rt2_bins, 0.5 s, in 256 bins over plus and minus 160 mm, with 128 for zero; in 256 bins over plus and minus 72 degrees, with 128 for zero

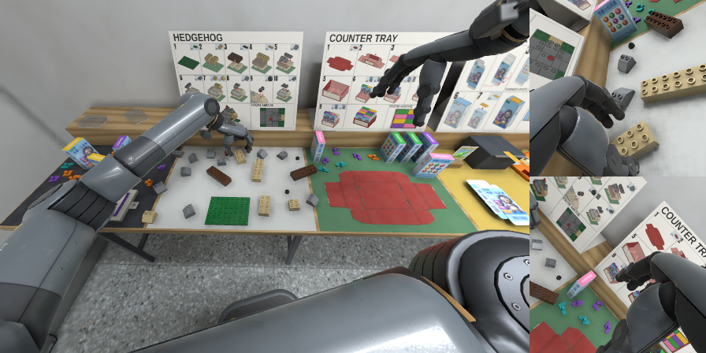R 400 -377 306, 0 0 -100, 100 1 0, 96, tips 17 -13 122, 29 106 123, 6 107 125, -18 107 121. L 634 -47 41, 0 -1 -100, -16 99 0, 50, tips 17 -14 124, 27 -80 125, 6 -80 124, -13 -40 67. Head -14 51. Camera 124 -19 497, 61 -15 -77, -24 -97 0

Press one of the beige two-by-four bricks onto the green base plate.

0 128 128 128 128 128 128 0 128 128 128 128 128 128 128 128 128 128 128 128 128 128 108 128 128 128 124 128 128 128 128 128 128 128 128 128 128 128 128 128 128
